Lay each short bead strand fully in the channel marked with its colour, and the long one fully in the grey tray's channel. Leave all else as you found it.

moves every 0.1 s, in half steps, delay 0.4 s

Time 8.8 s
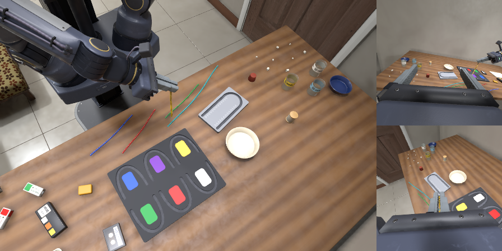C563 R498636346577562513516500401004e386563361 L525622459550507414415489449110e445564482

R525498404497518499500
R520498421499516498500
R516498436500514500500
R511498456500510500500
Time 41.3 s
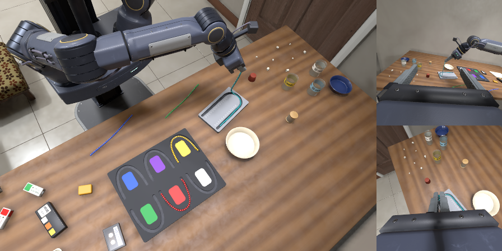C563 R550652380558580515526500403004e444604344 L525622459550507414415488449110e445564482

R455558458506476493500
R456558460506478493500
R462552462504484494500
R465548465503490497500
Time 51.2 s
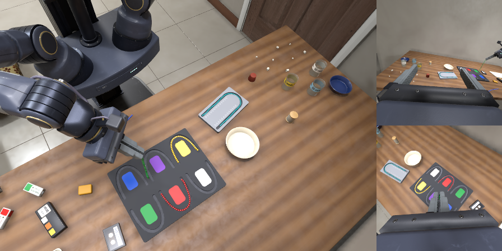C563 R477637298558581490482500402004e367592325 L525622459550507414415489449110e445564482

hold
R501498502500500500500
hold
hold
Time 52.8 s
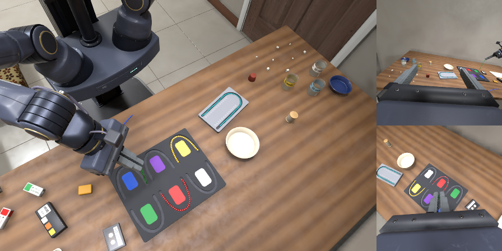C563 R477639292557581487477500403004e369593324 L525622459550507414415489449110e445564482

R515502476
R517504475
R517502475
R517502475
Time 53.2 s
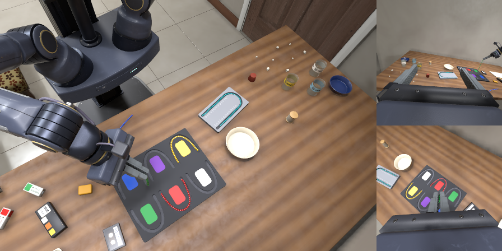C563 R480641287557581487477500403004e372596321 L525622459550507414415489449110e445564482

R515502476500504500500
R515504476499506498500
R515512474499508498500
R514522472500510500500
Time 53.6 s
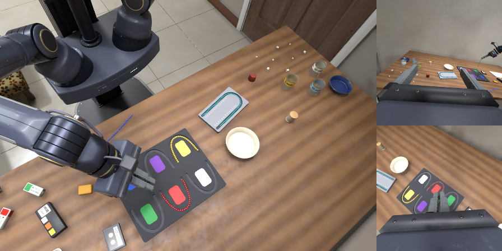C563 R484642281557581487477500403004e378599318 L525622459550507414415489449110e445564482

R510536469498512501500
R510550469500516500500
R503556466499518498500
R497558464497520499500
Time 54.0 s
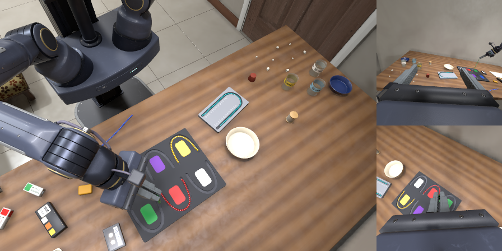C563 R488644275557581484473501404004e383602316 L525622459550507414415489449110e445564482

R490552463499524498500
R485542465498524496500
R476540471496524495500
R469538479496524495500
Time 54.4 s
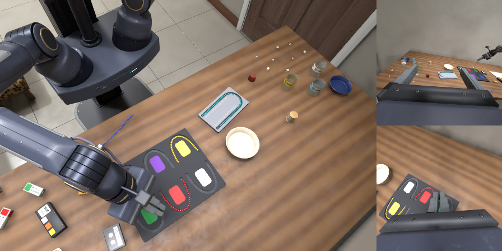C563 R490656268554581477461500408004e386606314 L525622459550507414415489449110e445564482

R462538488496524495500
R460538498496522495500
R460536509497520497500
R460536518497520497500
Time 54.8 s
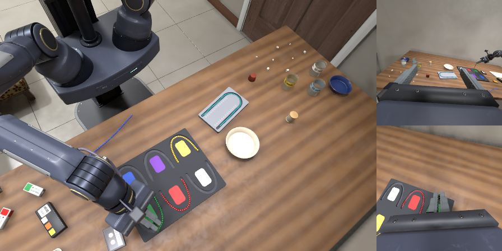C563 R485667260551579465443500418004e385607313 L525622459550507414415489449110e445564482

R463536525498516496500
R467536530498512496500
R474536529499510498500
R479530527499506498500
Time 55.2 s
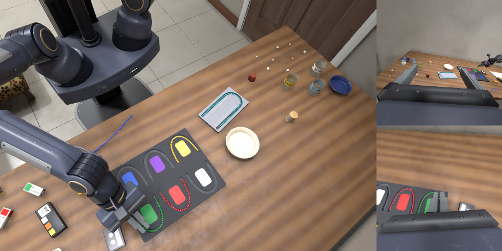C563 R478675261547576456432500426004e383603315 L525622459550507414415489449110e445564482

R482524523
R487514519
R490508513
R492504508
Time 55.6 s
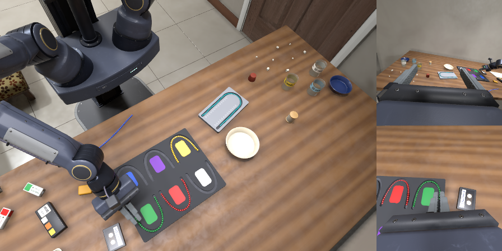C563 R471683266545575451426500433004e383598318 L525622459550507414415489449110e445564482

hold
hold
hold
hold
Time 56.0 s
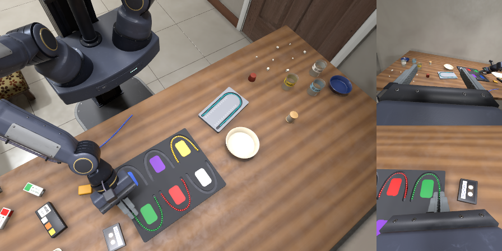C563 R469686270545575451426500433004e382597319 L525622459550507414415489449110e445564482

hold
R499498503500500500513
hold
hold
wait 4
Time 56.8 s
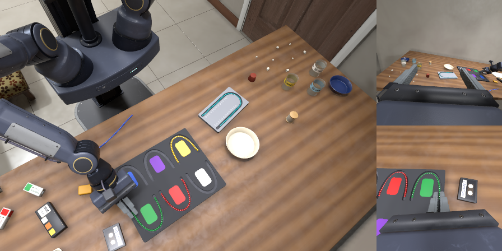C563 R468686270545575451426501433009e381597319 L525622459550507414415489449110e445564482

hold
R499494503498504501500
R495488504500508500503
R487474515500516500500
R475462527500528500507
R459460546501540502500
R445468564503548501505
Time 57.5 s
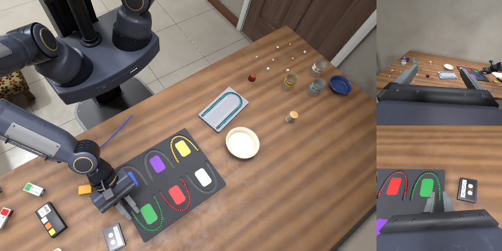C563 R468686270544575450425500434017e381597319 L525622459550507414415489449110e445564482

R434478573503552501500e498464531
R429488577503554501504
R431498576503554503500
R432502578503554503500
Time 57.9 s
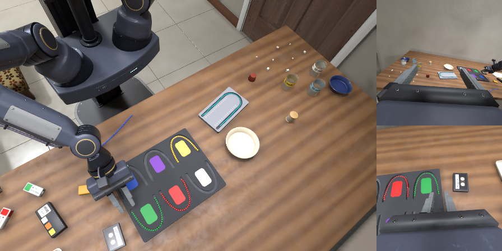C563 R463679276533575443414500450024e381590324 L525622459550507414415489449110e445564482

R430508579503554501500
R431514576503554501500
R438518567503548501500
R448520560504542500503e520510491
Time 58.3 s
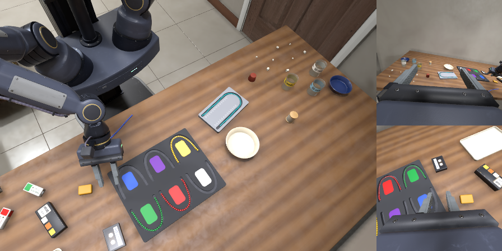C563 R449676292509576436401501487033e382583330 L525622459550507414415489449110e445564482

R459522546503534501500
R473520532503524501500
R486514517503514501500
R492506508
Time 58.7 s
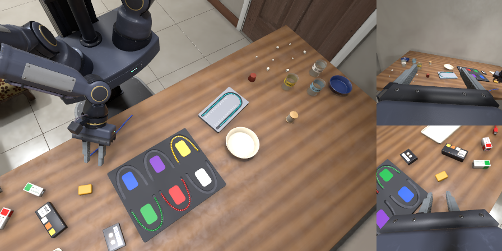C563 R434678308485577438403501525033e386581332 L525622459550507414415489449110e445564482

R497502503500502500500
hold
R500500500
hold
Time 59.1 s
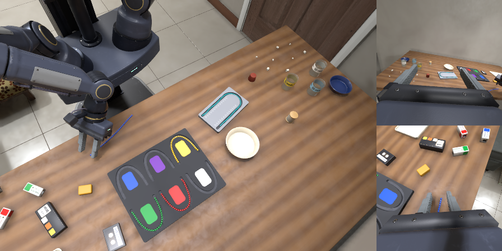C563 R428683315473578444410500543036e390583330 L525622459550507414415489449110e445564482

hold
hold
R498502501500500500481
R498508501
R501516502
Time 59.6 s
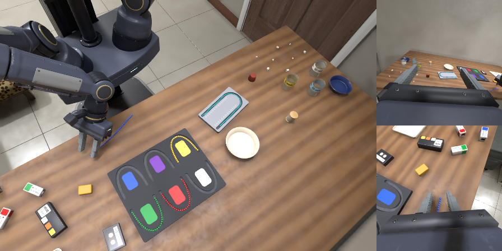C563 R428683315472578444410500544036e390583330 L525622459550507414415489449110e445564482

R501520502
R498522501
R498520501
R500512500
R500504500
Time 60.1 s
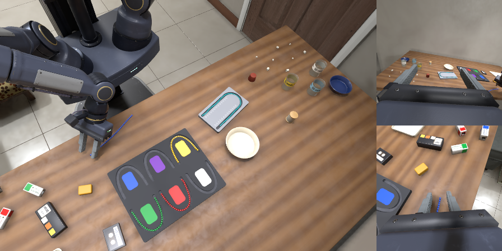C563 R428685316472578444410500544029e391585329 L525622459550507414415489449110e445564482

R498502501
hold
hold
R498500501500500500483
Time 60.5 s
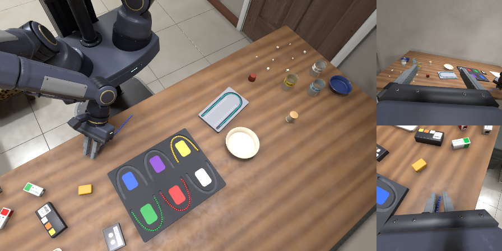C563 R428689316472578444410500544017e394587327 L525622459550507414415489449110e445564482

hold
hold
hold
hold
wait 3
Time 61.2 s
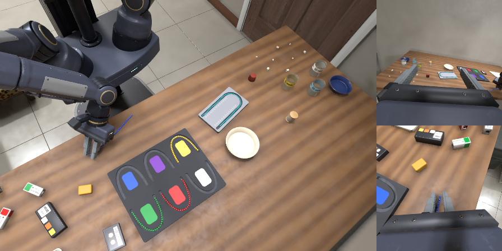C563 R428689316473578444410500544017e394588327 L525622459550507414415489449110e445564482

R498492501
R498478501496500502500
R500458500489498505500
R501442502482494508500
R501424502478492510500e498470531
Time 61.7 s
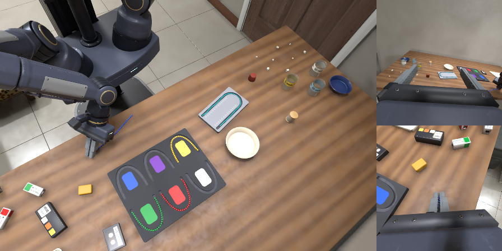C563 R428689316472578444410500544004e394588327 L525622459550507414415489449110e445564482

R500412500478492510500e486464537
R500404500485492506500e465456550
R500404500493492503500e447452558
R500404500496490502500
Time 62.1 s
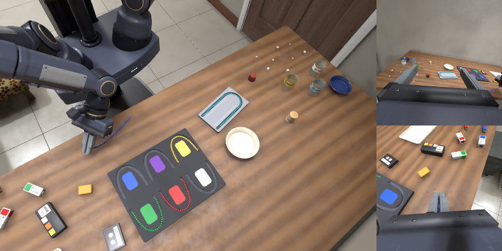C563 R428679316471571436409500541004e394583331 L525622459550507414415489449110e445564482

R500410500500488500500
R501422497500486500500
R503436497500486500500
R510450493500486500500
